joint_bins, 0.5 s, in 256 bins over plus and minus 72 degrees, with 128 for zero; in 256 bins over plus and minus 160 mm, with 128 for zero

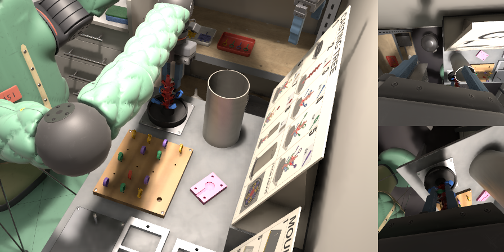R joints 113 -4 -90 109 -72 97 -167, 455 265 100, 14 -23 -96, 98 16 10, 22. L joints 145 53 -124 94 120 -100 34, 721 415 321, 0 0 -100, 0 -100 0, 110. Torso joints 461. Camera 950 -413 899, -35 55 -76, 81 58 5

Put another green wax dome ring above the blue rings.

129 128 129 127 129 129 128 64 128 128 128 128 128 128 128 255 128
